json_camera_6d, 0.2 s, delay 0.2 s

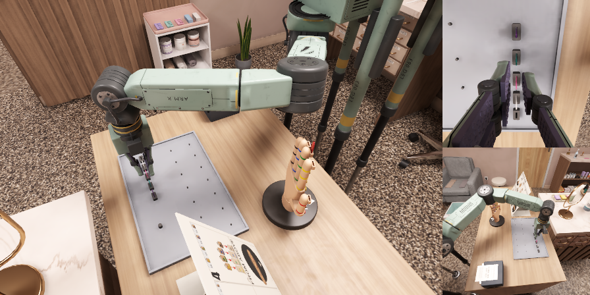R -199 52 738, 4 67 74, -91 32 -25, 13. Base. Camera 658, -3 -67 -74
{"arm": {"position": [-0.199, 0.052, 0.738], "rotation": [0.409, 0.664, -0.627, -0.912, 0.325, -0.251], "gripper": 0.013}, "base": [0.000, 0.000, 0.000]}

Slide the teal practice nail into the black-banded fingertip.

{"arm": {"position": [-0.197, 0.076, 0.762], "rotation": [0.416, 0.662, -0.623, -0.909, 0.326, -0.261], "gripper": 0.013}, "base": [0.000, 0.000, 0.000]}
